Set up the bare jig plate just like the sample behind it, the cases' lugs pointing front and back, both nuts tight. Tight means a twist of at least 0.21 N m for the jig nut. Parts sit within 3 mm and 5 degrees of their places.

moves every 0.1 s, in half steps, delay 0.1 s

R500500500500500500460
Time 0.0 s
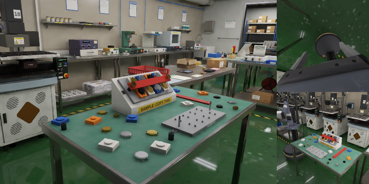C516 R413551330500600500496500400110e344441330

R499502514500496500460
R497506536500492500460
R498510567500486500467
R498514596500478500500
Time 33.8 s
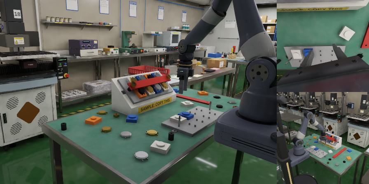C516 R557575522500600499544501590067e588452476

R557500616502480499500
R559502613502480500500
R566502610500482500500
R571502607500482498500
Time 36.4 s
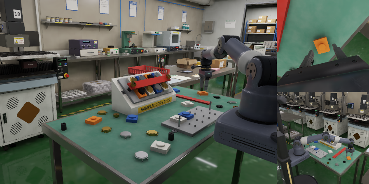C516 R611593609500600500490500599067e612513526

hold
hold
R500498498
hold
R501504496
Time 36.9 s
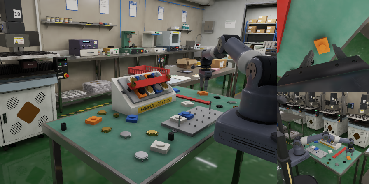C516 R611593608500600500490500599067e612512526

R501522496500498500500
R501536496
R501542496
R501534496
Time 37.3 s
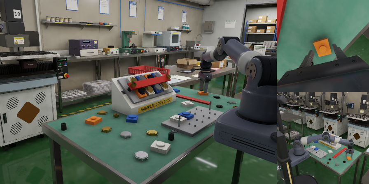C516 R611599608500600500489500599067e612514527

R500516498
hold
hold
R499498498502500500472
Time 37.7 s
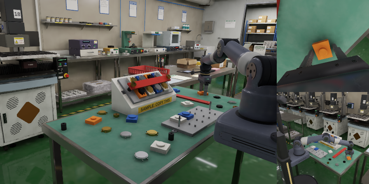C516 R611602608500600500489500599067e612517527

hold
R500498498500500500500
hold
hold
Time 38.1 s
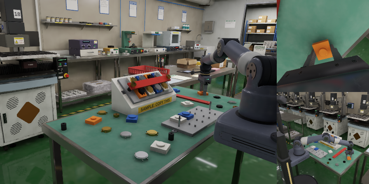C516 R611602608500600500489500599050e612516527

hold
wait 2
R498476493500504500500
R494452484500508500500
R483438459500514500500
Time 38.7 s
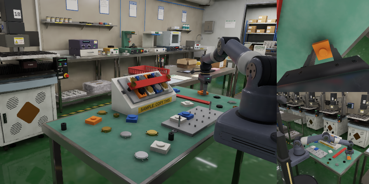C516 R610599607500600500491500600050e612514527

R472438429500520500500
R459450406500522500500
R454464390500524500500
R452478384498526500500
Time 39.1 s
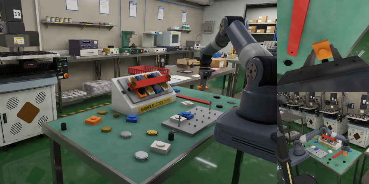C516 R604588592500600501506499600050e609490519

R452486382498526500500
R451492379498526500500
R451494379498526501500
R450498381498526501500
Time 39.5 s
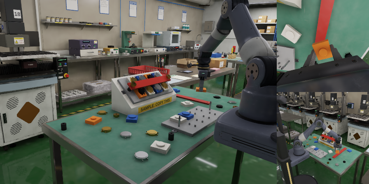C516 R593585566500600501526499597050e603471505

R450500383498526500500
R450500383500524500500
R450498381500526500500
R452498382500526502500
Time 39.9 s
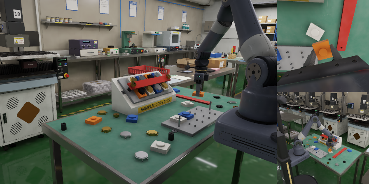C516 R582585541500600501544499590050e598460492

R450500383498526501500
R450502383498526501500
R451506386498524500500
R461514406500520500500
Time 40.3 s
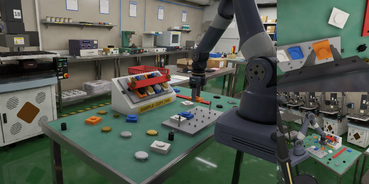C516 R572586516500600501561499579050e592453479

R473526434500516502500
R485530461498510501500
R495528488
R500520500
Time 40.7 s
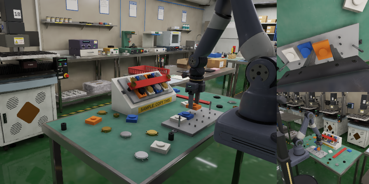C516 R567591503500600500568500573050e586453476

R500510502
R500502500
hold
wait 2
R502500500
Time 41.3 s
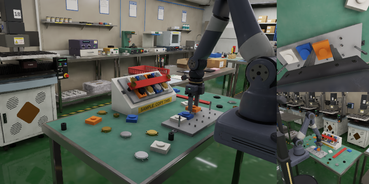C516 R567593503500600500568500573050e584455478

hold
R501500502
hold
R502500500
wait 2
R500502500
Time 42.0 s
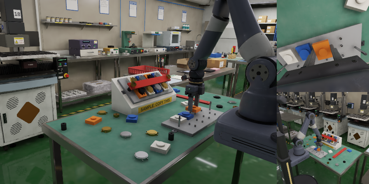C516 R567593503500600500568500573050e584455479

R500504502
R500506502
R502508500
R502512500
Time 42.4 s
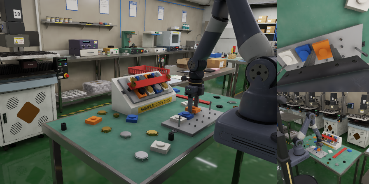C516 R566595504500600500568500573050e584456479

R502516499
R500514500
R502514500
R502508500
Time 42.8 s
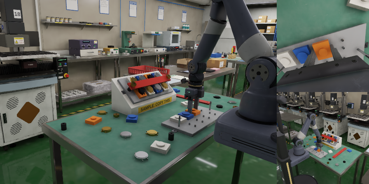C516 R567598504500600500568500573050e582458482

hold
hold
R502500500
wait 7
R502500500500500500510
R502500500500500500508
hold
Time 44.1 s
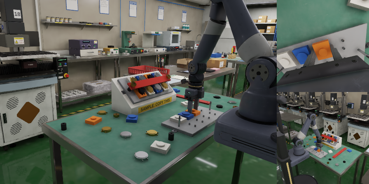C516 R567598504500600500568500573051e582458482

hold
R500496500
R500480500
R500460498500502500500
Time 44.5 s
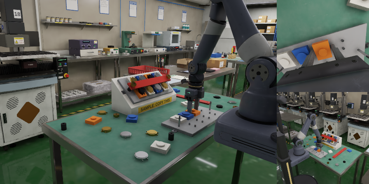C516 R567598504500600500568500573058e582458482

R495436497500510500500
R481420493502520500509
R451420488501528502500
R422436481501530502500
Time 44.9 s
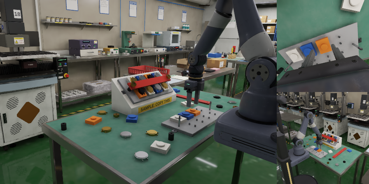C516 R565585503500600501574499568063e588451472

R396458477501534502500
R385478475501536502500
R379492473501536502500
R375500472503534503500
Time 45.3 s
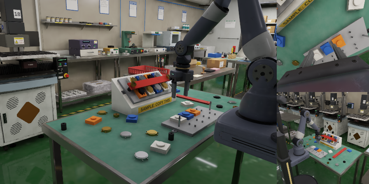C516 R544575498499600503588500547067e584449463

R377502473503534503500
R379502473501536502500
R377502473501536502500
R379508473504534501500
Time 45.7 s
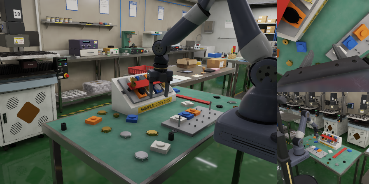C516 R517575492499600505597500523067e569454461

R394526477504534501500
R412544479503532503500
R442558486501526502500
R472562495501518502500
